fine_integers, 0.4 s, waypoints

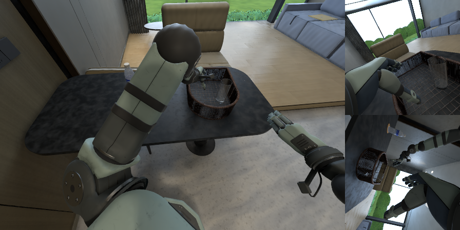R 519 -81 277, 88 14 -46, -1 96 28, 81, tips 12 -11 103, 18 89 104, 3 90 105, -10 90 102. L 676 286 203, 48 -28 -83, -78 -56 -27, 81, tips 12 10 103, 18 -89 104, 4 -89 106, -10 -90 103. Camera 114 47 628, 49 40 -77, 63 -78 0
51945,-8061,27653,1654,20558,2983,8060,1235,-1091,10306,1799,8878,10436,313,8978,10531,-1010,8977,10227,67556,28599,20308,26147,-14757,9127,8060,1224,1045,10318,1810,-8902,10428,362,-8915,10552,-1015,-8969,10256

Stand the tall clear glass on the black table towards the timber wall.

51957,-8099,27643,1645,20560,2978,8060,1239,-1117,10297,1795,8817,10462,294,9007,10541,-1001,8920,10225,77749,19629,20715,25190,-19785,5605,8047,1238,1062,10358,1804,-8879,10433,367,-8888,10546,-1009,-8965,10260
